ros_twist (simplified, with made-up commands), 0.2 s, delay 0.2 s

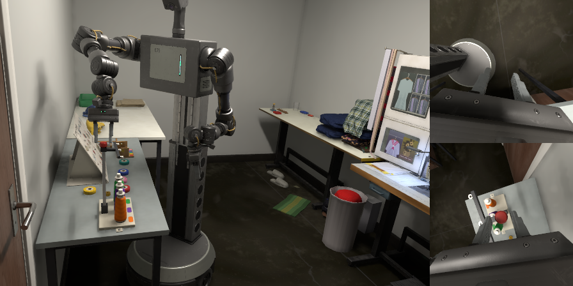R 619 66 327, 30 26 -92, 67 -75 0, 42. L 198 263 94, -9 19 -98, 91 41 0, 46. Base. Camera 1493 988 750, -85 -43 -31, -47 88 9

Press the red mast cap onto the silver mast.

right_twist: {linear: {x: -0.163, y: -0.097, z: 0.064}, angular: {x: 0.00, y: 0.00, z: 0.00}}
right_gripper: {position: 0.056}
left_twist: {linear: {x: 0.000, y: 0.000, z: 0.000}, angular: {x: 0.00, y: 0.00, z: 0.00}}
left_gripper: {position: 0.046}
cmd_vel: {linear: {x: 0.000, y: 0.000}, angular: {z: 0.00}}
